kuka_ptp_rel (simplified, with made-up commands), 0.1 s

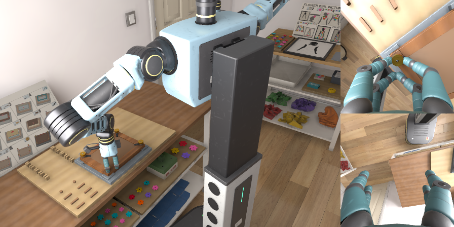R joints 19 115 -13 126 -66 83 118, 341 -370 425, 0 0 -100, 0 100 0, 112, tips 19 -66 131, 19 66 131, -19 66 131, -19 -66 131. L joints -9 75 -42 122 44 -60 -155, 256 317 75, 0 0 -100, 91 -41 0, 18, tips 19 18 130, 19 -16 131, -19 -7 130, -19 3 130. Torso joints 831. Base. Camera -586 690 904, 64 -53 -55, -66 -75 -4

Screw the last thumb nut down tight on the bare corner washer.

L: PTP_REL {A1 0.11, A2 -0.03, A3 -0.10, A4 0.02, A5 0.03, A6 -0.10, A7 -0.59}
L: GRIP(2.6)
